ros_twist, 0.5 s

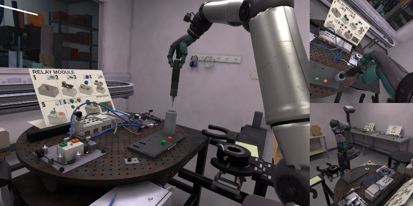R 437 -459 1240, 0 0 -100, 93 -36 0, 24, tips 15 28 124, 24 66 125, 6 68 125, -11 43 56, -22 42 51. Base. Camera 224 356 1237, 34 -92 -21, -93 -36 9

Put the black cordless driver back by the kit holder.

twist: {linear: {x: 0.001, y: 0.004, z: -0.066}, angular: {x: -0.01, y: -0.02, z: 0.00}}
gripper: {position: 0.009}
thumb: {thumb_x: 0.000, thumb_y: 0.000, thumb_z: 0.000}
index: {index_x: 0.000, index_y: 0.000, index_z: 0.000}
middle: {middle_x: 0.000, middle_y: 0.000, middle_z: 0.000}
ring: {ring_x: 0.000, ring_y: 0.000, ring_z: 0.000}
little: {little_x: 0.000, little_y: 0.000, little_z: 0.000}
cmd_vel: {linear: {x: 0.000, y: 0.000}, angular: {z: 0.000}}
